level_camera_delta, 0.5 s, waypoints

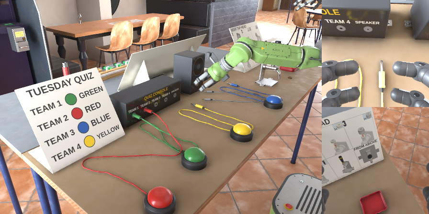R 881 146 1692, -30 71 64, 91 1 41, 126, tips 18 -74 147, 18 74 147, -18 74 147, -18 -74 147. L 181 425 1075, -51 74 43, 65 0 76, 37, tips 18 27 131, 18 -27 131, -18 -26 131, -18 27 130. Base. Camera 546, 0 44 90, 100 0 0

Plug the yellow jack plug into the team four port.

R498499498500500500500 L498501498500500500501t500500500i500500500m500499500r500500500 B497483500
